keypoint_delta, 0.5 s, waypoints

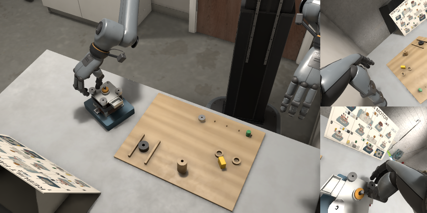R -269 919 849, -1 100 2, -86 0 -51, 26, tips 16 25 123, 25 68 125, 6 67 124, -13 40 64. L 334 722 627, 0 100 0, 56 0 83, 96, tips 17 13 122, 29 -106 123, 6 -107 125, -18 -107 121. Base. Camera 1038, -3 77 64, 100 3 0

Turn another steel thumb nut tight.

R499500500474500496529500498t501506500i499495500m500496501r500500502 L500500499500501501500500501 B500500500
